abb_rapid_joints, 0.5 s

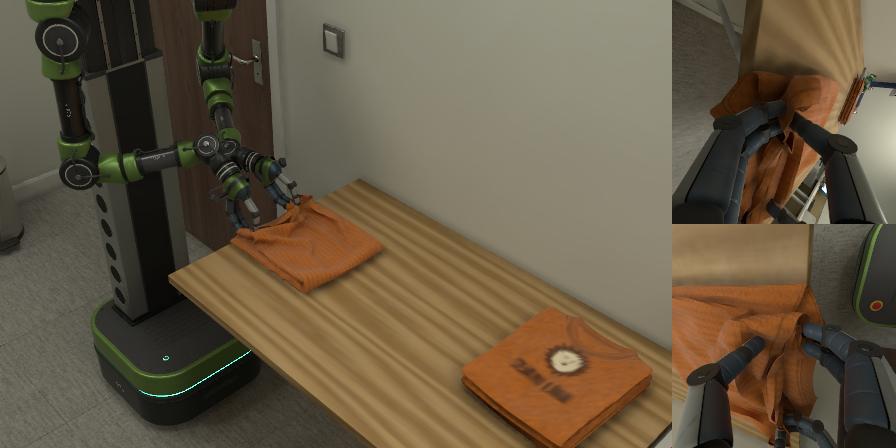R joints -55 -10 110 -50 -64 -120, 403 48 817, 34 2 -94, -94 -5 -34, 40, tips 0 -29 145, 12 28 146, -12 28 147. L joints -28 -37 111 -110 -44 -65, 403 212 822, 77 17 -62, 60 14 79, 0, tips 0 9 146, 12 -6 146, -12 -5 146. Torso joints 615. Base. Camera 1893 -1016 2109, -60 56 -58, 68 73 0
T_ROB_R: MoveAbsJ [-55.4,-9.9,109.8,-49.8,-64.2,-119.9], vmax, fine, tool0;
T_ROB_R: g_MoveTo 40.5;
T_ROB_R: Set_thumb [0.0,-29.4,145.5];
T_ROB_R: Set_index [11.5,28.1,146.4];
T_ROB_R: Set_middle [-11.5,28.1,146.6];
T_ROB_L: MoveAbsJ [-28.2,-36.9,111.0,-110.0,-44.3,-64.7], vmax, fine, tool0;
T_ROB_L: g_MoveTo 0.0;
T_ROB_L: Set_thumb [0.0,8.6,145.5];
T_ROB_L: Set_index [11.5,-6.0,146.0];
T_ROB_L: Set_middle [-11.5,-4.6,146.2];
Set_torso [615.3];
Set_base [0.0,0.0,0.0];

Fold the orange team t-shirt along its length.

T_ROB_R: MoveAbsJ [-55.0,-9.6,109.2,-49.7,-63.7,-119.9], vmax, fine, tool0;
T_ROB_R: g_MoveTo 22.9;
T_ROB_R: Set_thumb [0.0,-20.0,145.4];
T_ROB_R: Set_index [11.5,19.1,146.4];
T_ROB_R: Set_middle [-11.5,18.9,146.6];
T_ROB_L: Set_thumb [0.0,-12.6,134.2];
T_ROB_L: Set_index [11.5,8.8,139.2];
T_ROB_L: Set_middle [-11.5,11.4,138.2];
Set_base [-0.2,-0.1,0.0];
